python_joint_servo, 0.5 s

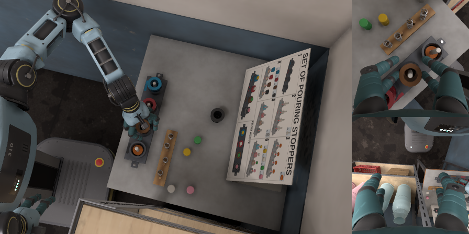R joints 107 42 -54 132 -46 113 -167, 234 -134 348, 0 0 -100, 0 100 0, 112, tips 19 -66 131, 19 66 131, -19 66 131, -19 -66 131. L joints 27 72 -41 130 -112 66 -86, 417 205 69, 29 -31 -90, -73 -68 0, 43, tips 19 30 131, 19 -30 131, -19 -30 130, -19 30 131. Torso joints 685. Base. Camera 573 -37 1295, -5 24 -97, 99 16 -1
right.servo_j([1.859, 0.739, -0.944, 2.306, -0.806, 1.973, -2.909])
right.gripper.move(0.112)
right.move_thumb(0.019, -0.066, 0.131)
right.move_index(0.019, 0.066, 0.131)
right.move_middle(-0.019, 0.066, 0.131)
right.move_ring(-0.019, -0.066, 0.131)
left.servo_j([0.473, 1.249, -0.708, 2.274, -1.953, 1.158, -1.509])
left.gripper.move(0.043)
left.move_thumb(0.019, 0.030, 0.131)
left.move_index(0.019, -0.030, 0.131)
left.move_middle(-0.019, -0.030, 0.130)
left.move_ring(-0.019, 0.030, 0.131)
torso.move(0.685)
base.move(0.000, 0.000, 0.000)

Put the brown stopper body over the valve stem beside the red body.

left.servo_j([0.471, 1.250, -0.709, 2.275, -1.958, 1.156, -1.507])
left.gripper.move(0.056)
left.move_thumb(0.019, 0.037, 0.132)
left.move_index(0.019, -0.037, 0.132)
left.move_middle(-0.019, -0.033, 0.131)
left.move_ring(-0.019, 0.033, 0.131)
